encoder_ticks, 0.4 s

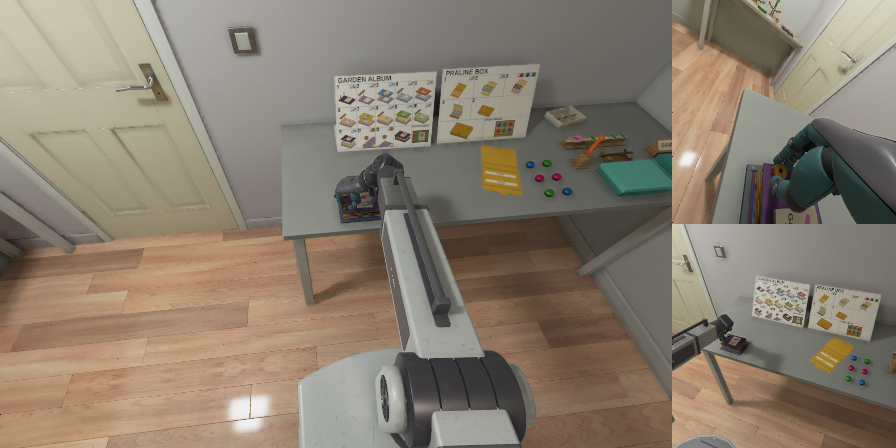R joints 6 77 103 37 -66 -79, 653 49 61, -1 0 -100, 49 87 0, 12, tips 15 33 121, 24 60 122, 7 61 122, -8 29 64, -17 31 56. Torso joints 675. Base. Camera 25 162 864, 57 -7 -82, -12 -99 0
2113,2920,103,2474,1301,1149,12,15,33,121,24,60,122,7,61,122,-8,29,64,-17,31,56,675,0,0,2048

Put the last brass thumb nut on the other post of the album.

2035,2899,37,2171,1605,1848,0,17,44,118,22,54,120,7,54,120,-8,29,63,-16,31,58,675,0,0,2048
